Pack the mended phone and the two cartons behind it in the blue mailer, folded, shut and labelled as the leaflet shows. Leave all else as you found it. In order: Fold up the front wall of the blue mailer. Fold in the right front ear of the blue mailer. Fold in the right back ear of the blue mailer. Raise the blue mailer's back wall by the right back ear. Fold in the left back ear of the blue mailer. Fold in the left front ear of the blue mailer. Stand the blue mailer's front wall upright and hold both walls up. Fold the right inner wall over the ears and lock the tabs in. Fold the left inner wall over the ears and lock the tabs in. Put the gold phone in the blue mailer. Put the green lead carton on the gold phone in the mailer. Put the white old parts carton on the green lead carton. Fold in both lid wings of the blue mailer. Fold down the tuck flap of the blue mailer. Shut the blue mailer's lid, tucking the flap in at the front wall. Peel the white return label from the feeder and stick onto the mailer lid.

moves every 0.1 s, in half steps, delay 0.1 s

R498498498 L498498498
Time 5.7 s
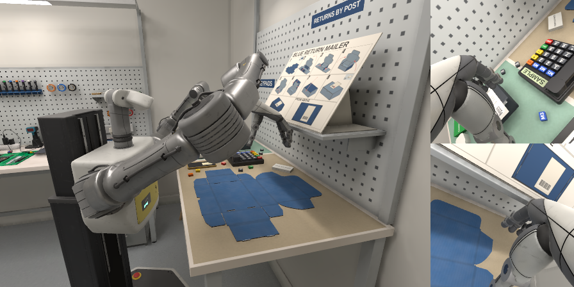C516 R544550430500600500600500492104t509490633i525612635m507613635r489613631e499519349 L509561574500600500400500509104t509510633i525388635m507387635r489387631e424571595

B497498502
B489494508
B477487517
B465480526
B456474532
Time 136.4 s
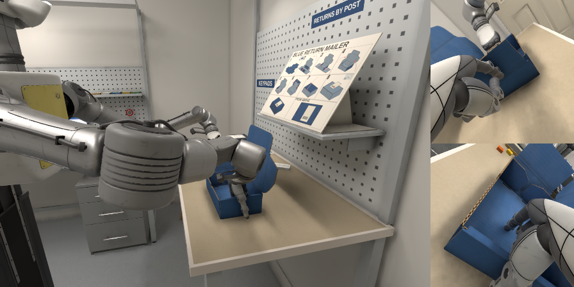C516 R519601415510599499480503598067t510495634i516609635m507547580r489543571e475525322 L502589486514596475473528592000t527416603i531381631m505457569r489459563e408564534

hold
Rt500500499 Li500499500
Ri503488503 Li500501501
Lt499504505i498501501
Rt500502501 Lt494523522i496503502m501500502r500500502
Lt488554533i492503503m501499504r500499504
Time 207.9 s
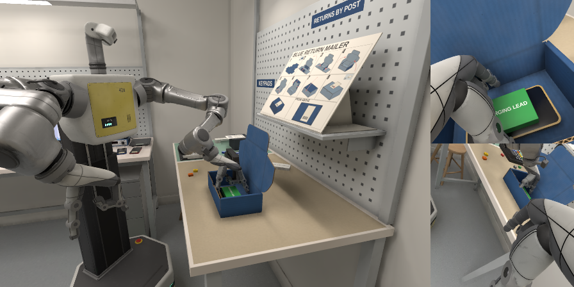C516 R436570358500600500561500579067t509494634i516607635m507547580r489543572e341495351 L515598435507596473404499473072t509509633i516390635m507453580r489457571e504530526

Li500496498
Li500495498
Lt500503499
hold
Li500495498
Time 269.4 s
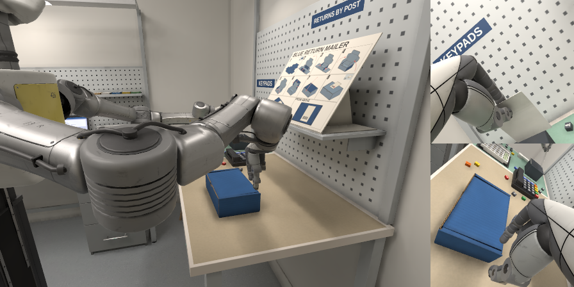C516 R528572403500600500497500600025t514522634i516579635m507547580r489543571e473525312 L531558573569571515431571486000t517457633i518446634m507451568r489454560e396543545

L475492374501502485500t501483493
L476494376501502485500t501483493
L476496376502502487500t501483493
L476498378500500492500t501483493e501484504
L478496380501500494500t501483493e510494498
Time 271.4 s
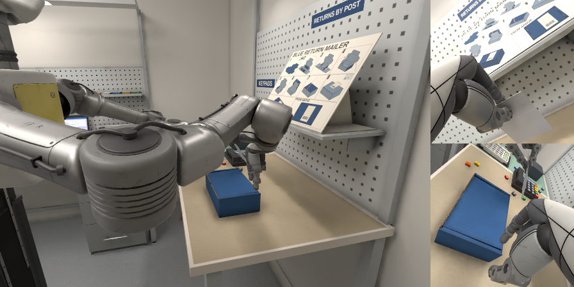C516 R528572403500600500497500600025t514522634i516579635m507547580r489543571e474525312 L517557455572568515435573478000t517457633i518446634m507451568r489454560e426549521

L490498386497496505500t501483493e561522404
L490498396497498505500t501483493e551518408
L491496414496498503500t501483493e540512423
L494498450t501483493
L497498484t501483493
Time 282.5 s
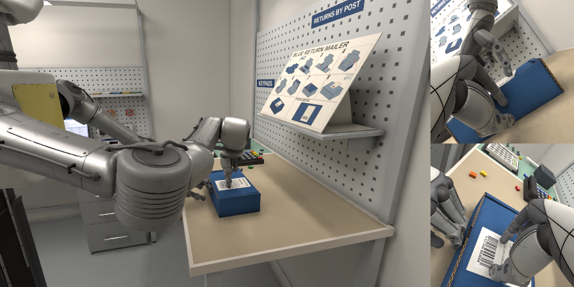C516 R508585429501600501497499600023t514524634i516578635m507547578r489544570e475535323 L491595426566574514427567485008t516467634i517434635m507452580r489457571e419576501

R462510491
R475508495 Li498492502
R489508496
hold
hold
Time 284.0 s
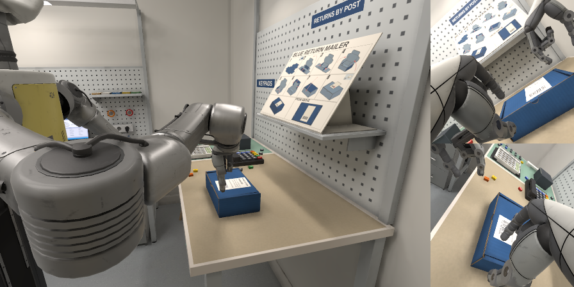C516 R503572398501600500497500600034t513516634i516585635m506547581r489543571e465525296 L466573436565575513427567485027t514478634i516419636m507452580r489457571e402586505

R503480420
R501484431
R498488460
R497496486
hold
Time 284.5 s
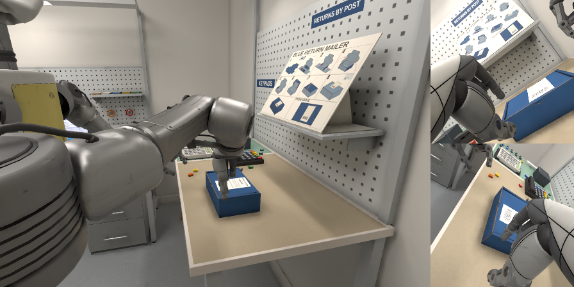C516 R504568384500600500497500600034t513516634i516585635m506547581r489543571e459521286 L466573436565574514427567485027t514478634i516419636m507452580r489457571e402586505

hold
hold
L498498500
L496496501
R496498503 L496496501
hold
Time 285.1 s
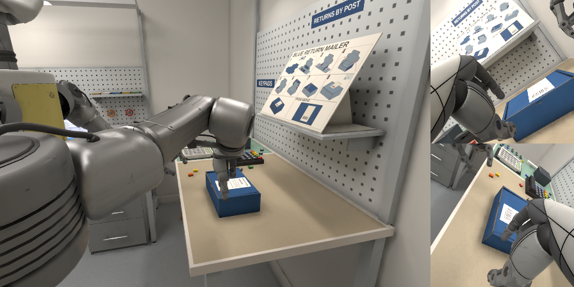C516 R504569384500600500497500600034t513516634i516585635m506547581r489543571e459521287 L466572436565574514427567485027t514478634i516419636m507452580r489457571e402586504

hold
hold
hold
hold
hold
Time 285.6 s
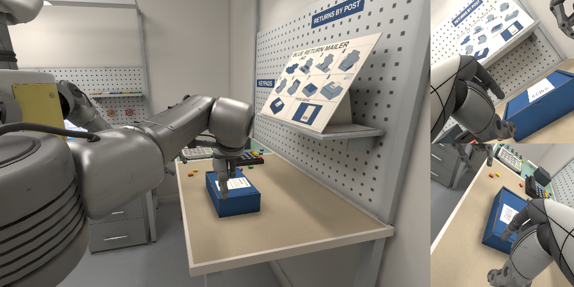C516 R504569385500600500497500600034t513516634i516585635m506547581r489543571e459521287 L466572436565574514427567485027t514478634i516419636m507452580r489457571e402586504

hold
hold
hold
hold
hold
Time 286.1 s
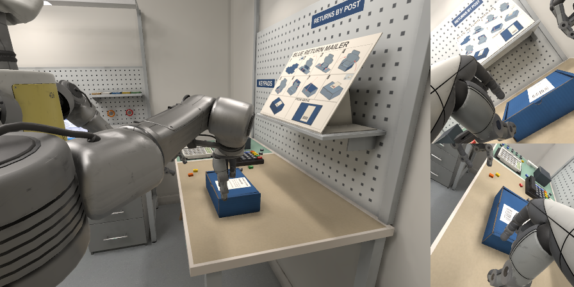C516 R504569385500600500497500600034t513516634i516585635m506547581r489543571e459521287 L466572436565574514427567485027t514478634i516419636m507452580r489457571e402586504

done
